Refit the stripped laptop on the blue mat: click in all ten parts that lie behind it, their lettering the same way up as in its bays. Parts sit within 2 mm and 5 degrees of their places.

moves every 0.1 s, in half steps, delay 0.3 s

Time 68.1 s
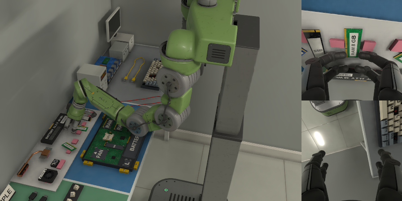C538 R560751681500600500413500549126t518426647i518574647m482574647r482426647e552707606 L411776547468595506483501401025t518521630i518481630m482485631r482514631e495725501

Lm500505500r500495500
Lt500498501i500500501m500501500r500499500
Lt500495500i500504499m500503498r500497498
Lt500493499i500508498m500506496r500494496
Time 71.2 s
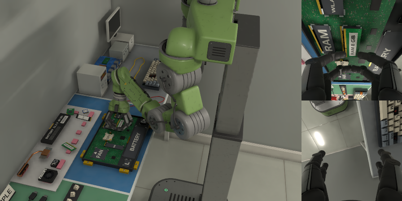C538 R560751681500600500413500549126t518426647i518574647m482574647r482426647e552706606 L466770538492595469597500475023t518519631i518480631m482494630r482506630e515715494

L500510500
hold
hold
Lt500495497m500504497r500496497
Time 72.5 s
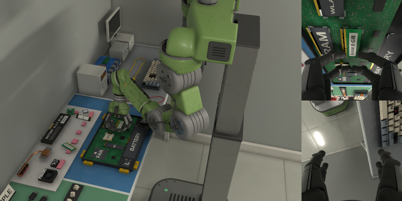C538 R560751681500600500413500549126t518426647i518574647m482574647r482426647e552706606 L465772538492595469597500475025t518520631i518480631m482492630r482508630e515716495

Lt500505500i500486500r500516500
Lt500501500i500487500
Li500499500
Li500505500
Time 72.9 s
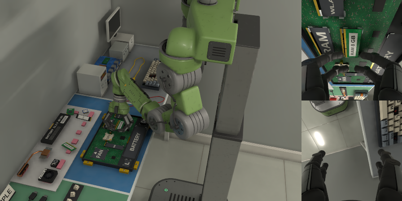C538 R560751681500600500413500549126t518426647i518574647m482574647r482426647e552706606 L465772538492595469597500475040t518527631i518471630m482482630r482518630e515716495

Li500508500
Lt500499500i500507500
Li500505500
hold
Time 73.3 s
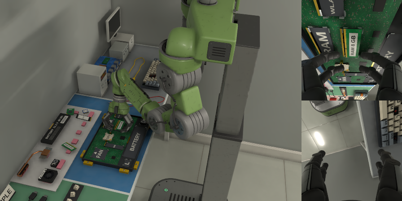C538 R560751681500600500413500549126t518426647i518574647m482574647r482426647e552706606 L465772538492595469597500475043t518527631i518468630m482475630r482526630e515716495

hold
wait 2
L500494498
L502490498500500498500
L508490499498500498500
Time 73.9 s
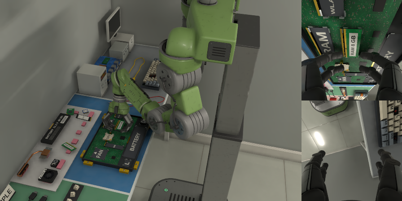C538 R560751681500600500413500549126t518426647i518574647m482574647r482426647e552706606 L465772538492595469597500475036t518526631i518474630m482474630r482526630e515716495

L514492502498500496500
L523492509499500492500
L531496512497500490500
L527500509497500492500
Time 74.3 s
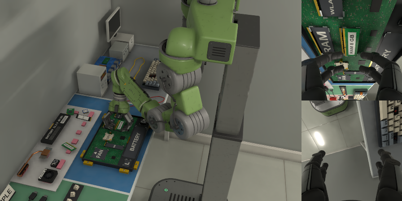C538 R560751681500600500413500549126t518426647i518574647m482574647r482426647e552706606 L466771538493595468597499475036t518526631i518474630m482474630r482526630e515715495

L519504506499500494500
L512514501498500496500
L504524498
Re500502500 L502534498e500508502
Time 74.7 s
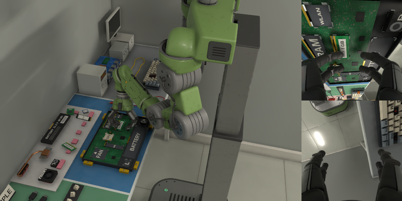C538 R560751681500600500413500549126t518426647i518574647m482574647r482426647e552706606 L472770541499594466597492475036t518526631i518474630m482474630r482526630e515712497

L506544499500500498500i500498504
L508542497i500496507
L511532495i500493511
L513512495i500491514
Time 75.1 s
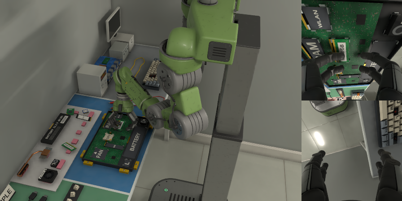C538 R560750680500600500413500549126t518426647i518574647m482574647r482426647e552707606 L472773541499595467597493476032t518526631i518478623m482474630r482526630e514712497

L511492495i500490515
L507486495i500490513
L503486494i500491509
L501492494
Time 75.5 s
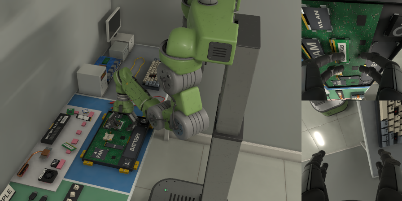C538 R560751680500600500413500549126t518426647i518574647m482574647r482426647e552707606 L472772541499595469597494476033t518526631i518477627m482474630r482526630e515712496

hold
Li500495501
Li500496500
L496500496498502500500t500499500i500492499r500499500
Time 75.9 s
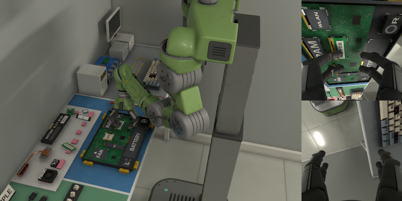C538 R560751681500600500413500549126t518426647i518574647m482574647r482426647e552707606 L473770541500594467597491475039t518526631i518471636m482474630r482526630e515710497

L483486490498514498500i500500496
L468476482500530498500i500496500m500501500
L453480474500548498500t500498499i500503500m500504499r500496499
L441490467500560498500t500499500i500500497m500501500r500500501e502524486
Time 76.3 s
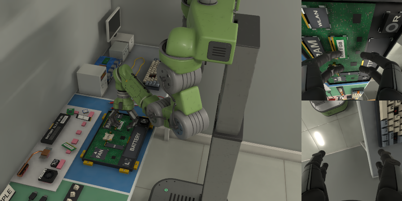C538 R560751681500600500413500549126t518426647i518574647m482574647r482426647e552707606 L472769541500594466596491473042t518526631i518467635m482474630r482526630e514709497

L437496467500562498500t500501500i500503496
L435498466498564498500t500501501m500498501r500502501
L435498468498566498500t500501500i500503499r500501500
L435500468498564498500t500501500i500501499m500500501r500500499
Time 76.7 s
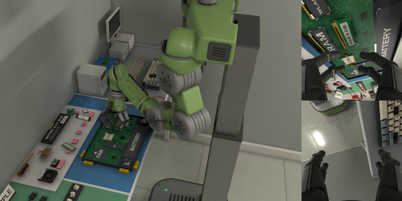C538 R560751681500600500413500549126t518426647i518574647m482574647r482426647e552707606 L461766535489594469579489440039t518524630i518469633m482476630r482524630e514712495

L435500466498564498500t500498499i500505499m500504499r500496498
L435498466498566500500t500499500i500504500m500500499r500500499
L437498467498566500500m500499500r500501500
L435500466498564500500t500501500r500502501
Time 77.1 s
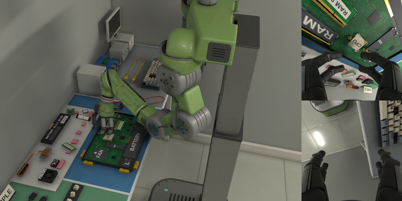C538 R560751681500600500413500549126t518426647i518574647m482574647r482426647e552707607 L446766529478595476541486410038t518526631i518471630m482475631r482525630e514719491

L435500466498564500500
L435500466498564500500
L435500466498564500500
L439504469498560500500
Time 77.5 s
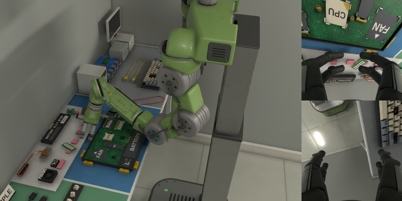C538 R560751681500600500413500549126t518426647i518574647m482574647r482426647e552707607 L431766522470595487494485401034t518525631i518475631m482475631r482525630e513724489

L452512476498548500500
L466518482500534502500
L483512490500518502500
hold
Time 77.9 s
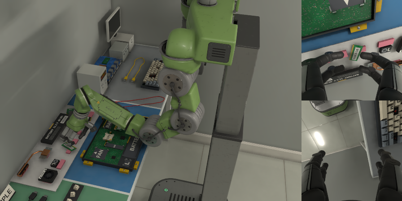C538 R560751681500600500413500549126t518426647i518574647m482574647r482426647e552707607 L417767515468595500451484415034t518525630i518475631m482475631r482525631e507725488

hold
hold
L502500498
hold
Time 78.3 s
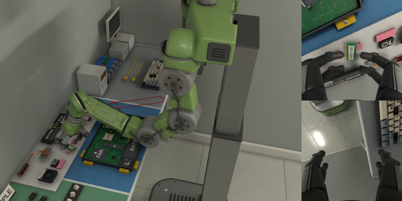C538 R560751681500600500413500549126t518426647i518574647m482574647r482426647e552707607 L413769514468595503441483421034t518525630i518475631m482475631r482525631e504726487

hold
L502500498
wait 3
L500512496498502498500
L500524496499504494500
L500526496
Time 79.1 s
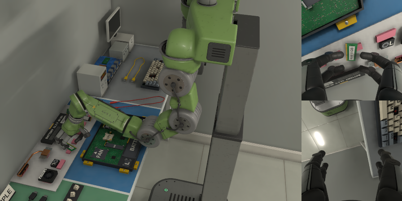C538 R560751681500600500413500549126t518426647i518574647m482574647r482426647e552707607 L414769514468595503441483421034t518525630i518475631m482475631r482525631e505726487

L498520496
L500510498
L502502498
hold
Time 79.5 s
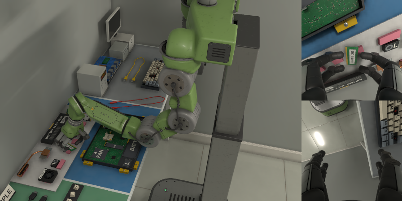C538 R560751681500600500413500549126t518426647i518574647m482574647r482426647e552707607 L414773514471596503439484422034t518525630i518475631m482475631r482525631e504726488

hold
hold
hold
L500498498
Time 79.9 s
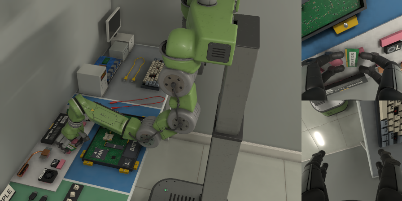C538 R560751681500600500413500549126t518426647i518574647m482574647r482426647e552707607 L413775514471596503439484422034t518525630i518475631m482475631r482525631e504727487

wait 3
L500498498498498500500t500495500i500505500m500505500r500495500
hold
L502500498t500495500i500505500m500505500r500495500
Li500505500m500505500r500495500
Lt500498500i500505500m500505500r500495500
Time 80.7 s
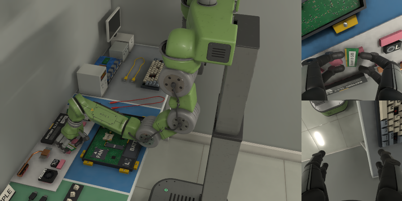C538 R560751681500600500413500549126t518426647i518574647m482574647r482426647e552707607 L413774514471596502440483422030t518523630i518477631m482477631r482523631e504727488

Lt500503500i500500499m500505500r500495500
Li500500499m500505500r500495500
L500500498m500505500r500495500
Lm500505500r500495500
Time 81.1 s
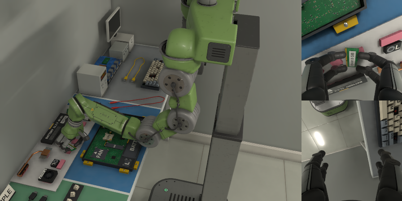C538 R560751681500600500413500549126t518426647i518574647m482574647r482426647e552707607 L413775514471596502440483422024t518520631i518480632m482483631r482517631e504727488

Lm500505500r500495500
Lm500505500r500495500
Lm500505500r500495500
Lm500505500r500495500
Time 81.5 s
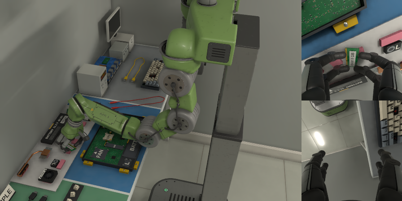C538 R560751681500600500413500549126t518426647i518574647m482574647r482426647e552707607 L413775514471596502440483422027t518523630i518480630m482488631r482512631e503727488

Lt500495500i500502500m500502499r500498499
Lt500492499i500506498m500504497r500496497
Lt500492500i500505500m500503499r500497499
Lt500497499i500502499m500502499r500498499
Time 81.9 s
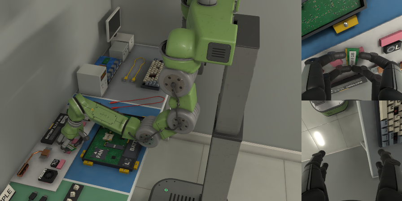C538 R560751681500600500413500549126t518426647i518574647m482574647r482426647e552707607 L413775514471596502440483422027t518523630i518480630m482493631r482507631e504727488

L502498498t500495498i500506497m500505498r500495498
L502486498t500494496i500510495m500508495r500492495
L504470500500496500500t500493497m500509495r500491495
L515456512502482500500t500492497i500512495m500509495r500491495
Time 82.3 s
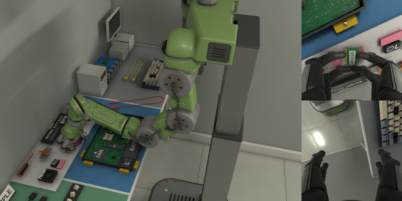C538 R560751681500600500413500549126t518426647i518574647m482574647r482426647e552707607 L413774514471596502440483422023t518519631i518480631m482494631r482507631e503726488

L526452521504466502500
L537464530504452502500i500511495
L544482539506440501500
L546494541506436501500
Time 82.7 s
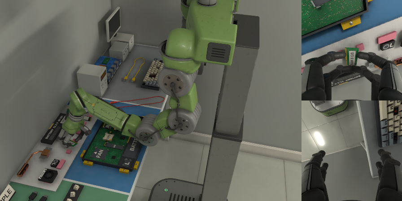C538 R560751681500600500413500549126t518426647i518574647m482574647r482426647e552707607 L415767516470596500448484416023t518519632i518480631m482494630r482506630e504725488

L546500541506436501500e506494517
L546500541508436501500e504496519
L546500541506434503500
L546500541506434503500
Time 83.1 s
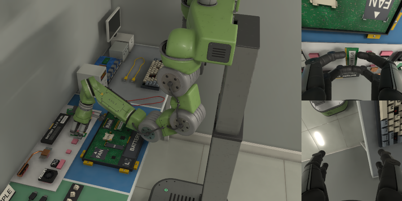C538 R560751681500600500413500549126t518426647i518574647m482574647r482426647e552707607 L425764524471595490489487401023t518519632i518480631m482494630r482506630e507722491

L548500542506436505500
L548500542504436504500
L546500539504436504500
L546500539503436506500
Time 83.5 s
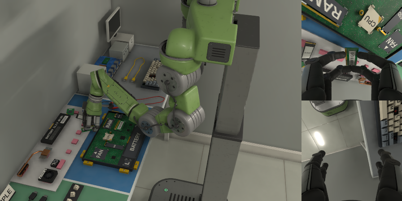C538 R560751681500600500413500549126t518426647i518574647m482574647r482426647e552707607 L435764534476595481538491408023t518519632i518480631m482494630r482506630e507720495

L546500541503434506500
L546504541503434506500
L544510539502438504500
L533522528502454504500
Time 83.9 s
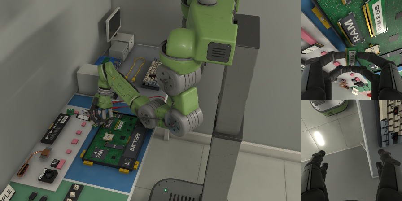C538 R560751681500600500413500549126t518426647i518574647m482574647r482426647e552707606 L445764543483595472577495436023t518519632i518480631m482494630r482506630e506715501

L520528516502470504500
L511518507502484500500
hold
L500500498502500500500
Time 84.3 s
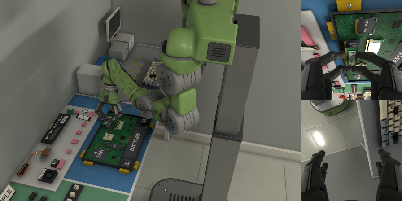C538 R560751681500600500413500549126t518426647i518574647m482574647r482426647e552707606 L454768550491594468596499471023t518519632i518480631m482494630r482506630e505709508

hold
hold
L502502498504500500500
L502508496506500501500
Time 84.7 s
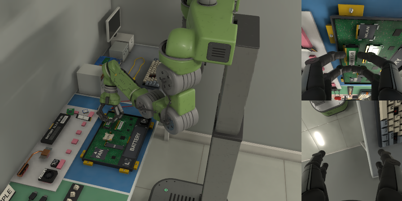C538 R560751681500600500413500549126t518426647i518574647m482574647r482426647e552707606 L454770551493594468597499476023t518519632i518480631m482494630r482506630e504709509

L500510496
L500510496502500500500
hold
hold
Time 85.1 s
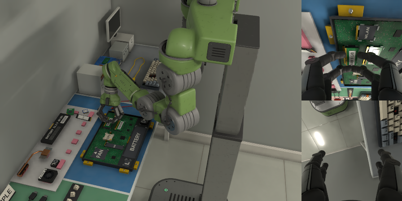C538 R560751681500600500413500549126t518426647i518574647m482574647r482426647e552707606 L455771551493595470597500476023t518519632i518480631m482494630r482506630e505710508

hold
Lt500496498i500506498m500505498r500495498
Lt500501500i500501500m500501500r500499500
L502498498i500499500m500499500r500501500
Lt500502500i500498500m500498500r500502500
Lt500503500i500497500m500497499r500503499
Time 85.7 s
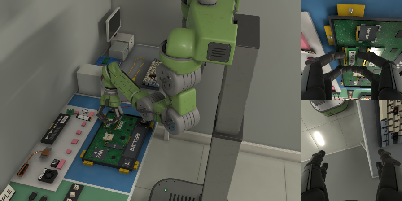C538 R560751681500600500413500549126t518426647i518574647m482574647r482426647e552707606 L454772551493595471597500476023t518519632i518480632m482494631r482506631e505711507

Lt500506499i500492499m500487499r500514499
Lt500509500i500489500m500482500r500518500
Lt500505500
Lt500501499i500496499
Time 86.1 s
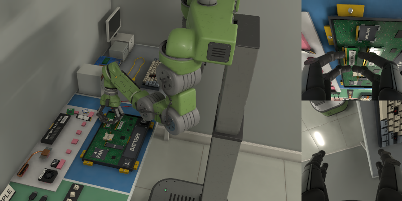C538 R560751681500600500413500549126t518426647i518574647m482574647r482426647e552707606 L455772551493595471597500476027t518521632i518478632m482492631r482509630e505711507

Li500501499
hold
Li500503500
Li500504500
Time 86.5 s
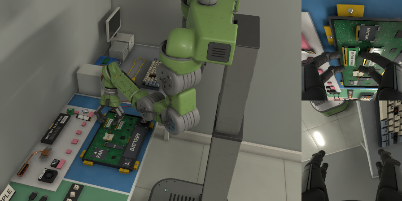C538 R560751681500600500413500549126t518426647i518574647m482574647r482426647e552707606 L455772551493595471597500476041t518527631i518469631m482475631r482525631e505711507

hold
hold
hold
L500496498
L500492498
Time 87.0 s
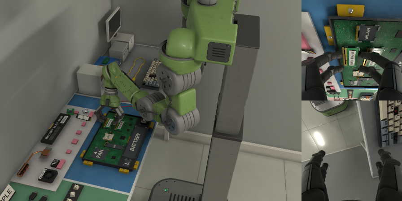C538 R560751681500600500413500549126t518426647i518574647m482574647r482426647e552707606 L455772551493595471597500476037t518526630i518473630m482474631r482526631e505711507

L498490498
L493492495
L483492490
L472496485498502500500
L470500484
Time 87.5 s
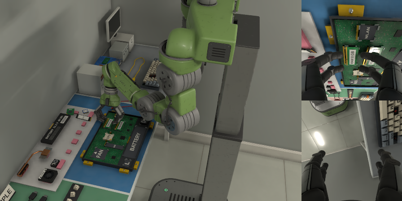C538 R560751681500600500413500549126t518426647i518574647m482574647r482426647e552707606 L454771551493595471597500476036t518526630i518474630m482474631r482526631e505710507

L475502489498500500500
L487510492498500502500
L496520496
L502528498
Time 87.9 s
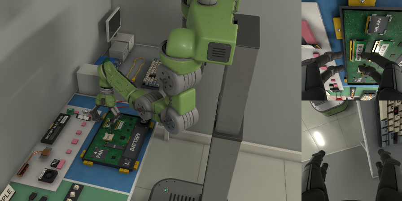C538 R560751681500600500413500549126t518426647i518574647m482574647r482426647e552707606 L449770549493595470597499475036t518526630i518474630m482474631r482526631e502710508

L502540498
L502546496e500522500
L502542498t500500507e504522498
L500526498e504514500
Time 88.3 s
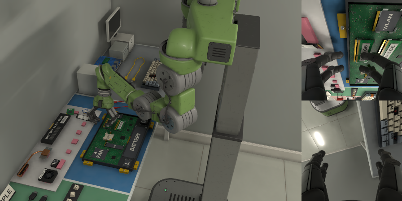C538 R560751680500600500413500549126t518426647i518574647m482574647r482426647e552707606 L447772548492595469597500475036t518526627i518474630m482474631r482526631e501711509

L500504500t500501511e506504501
L500490498t500502511
L500486498
L500488496t500502505
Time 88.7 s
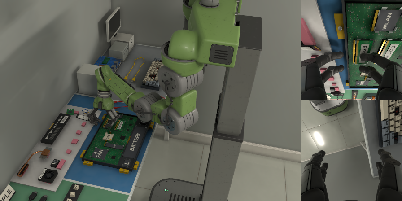C538 R561750680500600500413500549126t518426647i518574647m482574647r482426647e552707607 L447773548494596471596499473035t518525624i518474630m482474631r482526631e501712508

hold
L505496494t500501500
Lt500501499
Lt500500497
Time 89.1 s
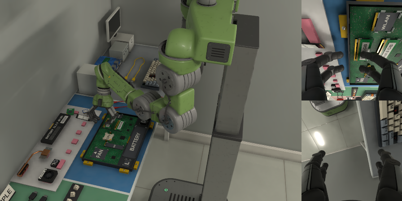C538 R560751681500600500413500549126t518426647i518574647m482574647r482426647e552707607 L446771548493595469597499475036t518526635i518474630m482474631r482526631e501711509

L494490503500490498500t500494496i500505500m500505500r500495500
L485476506501472494500
L477474509503454492500t500498498i500502500m500501500r500498500
L470482513503442490500t500499498i500503499m500503498r500497498
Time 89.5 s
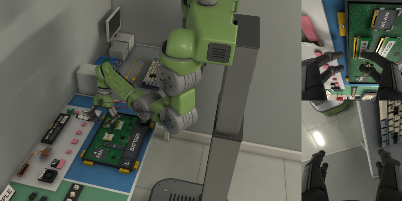C538 R560751681500600500413500549126t518426647i518574647m482574647r482426647e552707607 L447770548492595469597500475037t518527634i518474630m482474631r482526631e502711508

L468490513503438488500t500501500i500501501m500501500r500499500
L468494513505438491500t500501499i500502499m500503499r500498499e437460521
L468496513505438491500t500498499i500505498m500506498r500495498
L469496511507438491500t500499500i500501500m500501500r500499500
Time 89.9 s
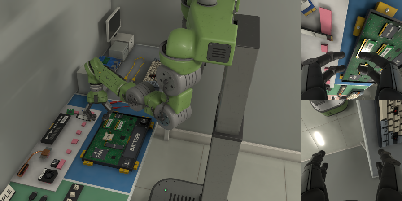C538 R560751681500600500413500549126t518426647i518574647m482574647r482426647e552707606 L442766550508595470600494507029t518523631i518478630m482478631r482522630e492702514

L469494511509438493500t500498501i500499501m500498501r500501501
L471496511509438493500
L471498511509440493500m500498501
L471500511511438495500
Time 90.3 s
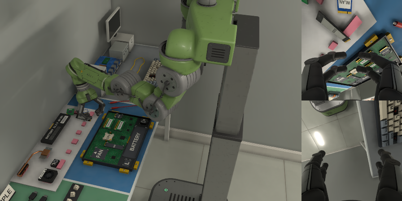C538 R560751681500600500413500549126t518426647i518574647m482574647r482426647e552707606 L436765554528594482585485551024t518521630i518481629m482482629r482518629e478693518

L475508509510444497500
L481522508508456497500
L487522505504470496500
L494510499
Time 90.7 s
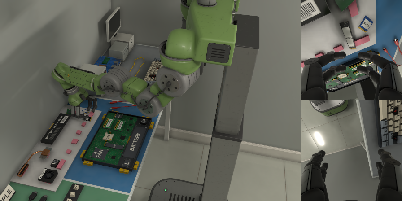C538 R560751681500600500413500549126t518426647i518574647m482574647r482426647e552707606 L429765558536593503551477583026t518521631i518479631m482479631r482521630e470688515

L500500498502498502500
L502500498
hold
L504504498
